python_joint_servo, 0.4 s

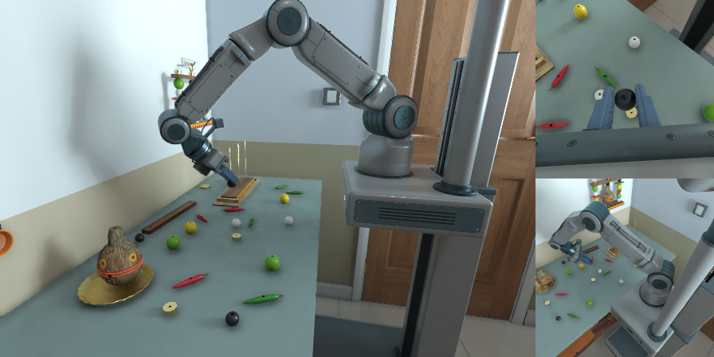R joints -28 51 -6 87 -16 83 -21, 495 113 203, -44 -55 -71, -78 62 0, 24. Torso joints 592. Base. Camera 229 862 434, 20 -94 -28, -98 -21 1
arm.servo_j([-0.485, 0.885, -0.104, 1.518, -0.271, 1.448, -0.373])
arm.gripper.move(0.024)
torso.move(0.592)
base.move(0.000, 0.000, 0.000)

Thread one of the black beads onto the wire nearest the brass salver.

arm.servo_j([-0.363, 0.767, -0.152, 1.530, -0.448, 1.439, -0.631])
arm.gripper.move(0.018)
